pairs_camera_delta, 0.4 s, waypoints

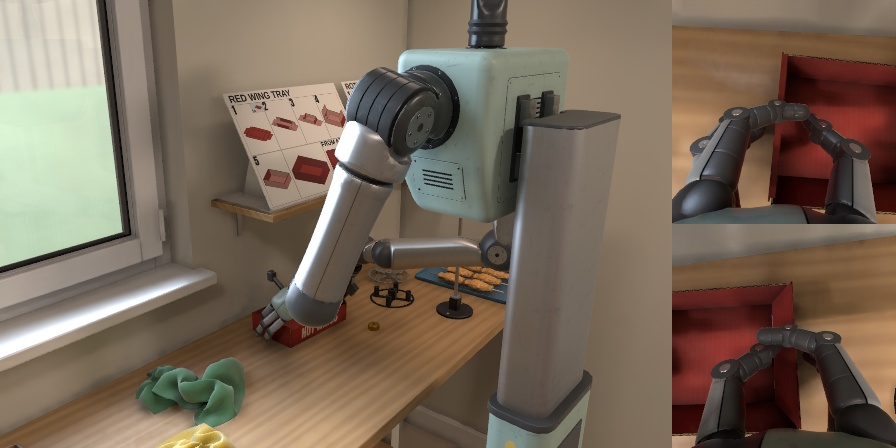R -36 214 1665, -45 64 62, 66 -24 72, 13, tips 0 -12 142, 23 -16 124, 0 19 147, -23 29 147. L -161 261 1527, -47 63 62, 65 -22 73, 59, tips 0 31 145, 23 14 124, 0 -46 147, -23 -31 147. Base. Camera 757, 0 -95 -31

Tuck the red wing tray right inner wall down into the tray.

R: position x=+1 y=+3 z=+2 rotation rx=-0.3 ry=+0.2 rz=-0.1 grip=-13 thumb thumb_x=+0 thumb_y=+16 thumb_z=-5 index index_x=+0 index_y=+10 index_z=+6 middle middle_x=+0 middle_y=-14 middle_z=-4 ring ring_x=+0 ring_y=+0 ring_z=+0 | L: position x=-1 y=+8 z=-1 rotation rx=-0.6 ry=+0.0 rz=-0.3 thumb thumb_x=+0 thumb_y=+0 thumb_z=+0 index index_x=+0 index_y=+0 index_z=+4 middle middle_x=+0 middle_y=+0 middle_z=+0 ring ring_x=+0 ring_y=+0 ring_z=+0 | base forward=+0 left=+0 turn_left=+0.0
